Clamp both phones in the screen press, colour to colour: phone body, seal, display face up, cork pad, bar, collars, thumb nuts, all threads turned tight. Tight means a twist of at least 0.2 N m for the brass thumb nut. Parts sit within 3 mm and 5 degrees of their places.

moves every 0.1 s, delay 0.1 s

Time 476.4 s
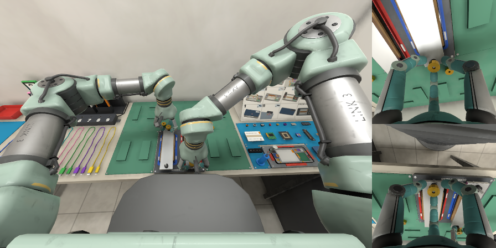C548 R505617303499600500408500538035t500474647i522512647m478512647e562521320 L477617350500600500411499454034t500525646i522488647m479488646e413553320 E500548

R501499499
hold
hold
hold
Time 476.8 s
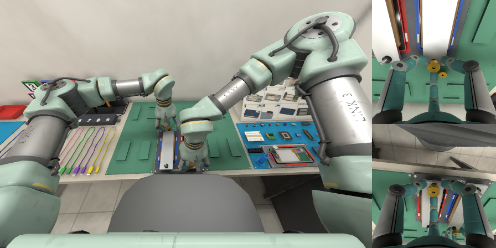C548 R505617303499600500407500537035t500474647i522512647m478512647e562521320 L477617350500600500420500440034t500525646i522488647m479488646e413554320 E500548

Rt500505500i496498500m504498500 Lt500496500i496502500m503502500
Ri495498500m505498500 Lt500495500i495502500m504502500
Rt500505500i495497500m505497500 Li495502500m504502500
Rt500503499i496498499m504498499 Lt500495500i496502500m504502500
Rt500510496i487493494m513493494 Lt500494498i492505497m508505497
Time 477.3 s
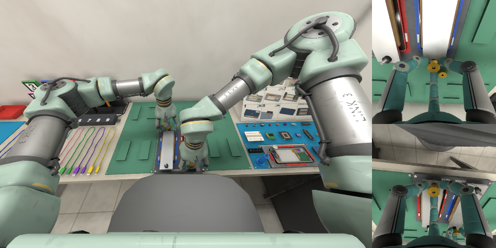C548 R505617303499600500407500537025t500479647i518510647m483510647e562521320 L477617350500600500420499440025t500521646i517490647m482490647e413554320 E500548

Rt500502499i497499499m503498499 Lt500487494i483510490m517510491
Rt500505498i494496497m507496497 Lt500489494i484509491m515509491
Rt500508497i489494495m511493495 Lt500491496i487508493m513507493
R500498499501504500500t500509496i488493494m512492494 L501498498500503500500t500491496i487508493
R500499499501523500500 L501498498500522500500t500490496i486509492m513507493
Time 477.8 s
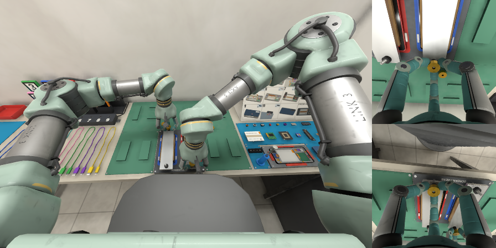C548 R505617303499600500407500537020t500482646i515509646m485509646e562521320 L477617349500600500420499440019t500518646i515491646m485492646e413554320 E500548

R500499499500546500500i490494494m510493494 L500498499500544501500t500490495
R501499499500565500500t500508497i490495495 L500498499500562501500
R501498499500573500500m509494495 L500498499500569501500t500494497i491506495m509504495
R501498499501576500500 L500498499500571500500
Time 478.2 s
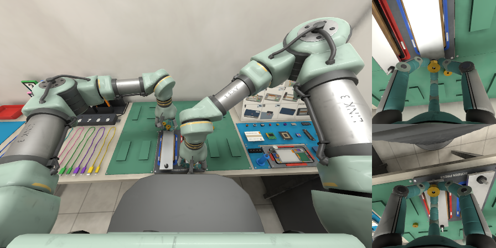C548 R505617303500600500435500576020t500481646i515508646m485509646e564525321 L477617349499600500402499481019t500518645i515490646m484492646e414550320 E500548

R501498499501577501500m510493495 L500498499500572500500i491507495m510504495
R501499499501577501500 L500498499500572500500t500493497i490508494m511505495
R501499499500577501500t500509496i489494494m510492494 L500498499500573500500t500491496i488509493m513506493
R501499499500577501500t500510495i487493493m511491493 L500498499500573500500t500490495i486510491m516507492
